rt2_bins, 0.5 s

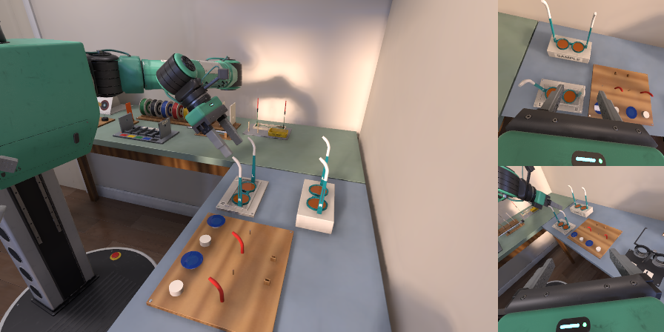R 434 -204 266, 44 73 -53, 84 -55 -5, 110. L 553 198 188, 64 10 -76, 15 -99 0, 67. Base. Camera 839 -321 456, -37 80 -48, 90 43 2

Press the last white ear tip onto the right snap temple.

0 128 128 128 128 128 128 0 93 154 165 128 128 128 47 128 128 128
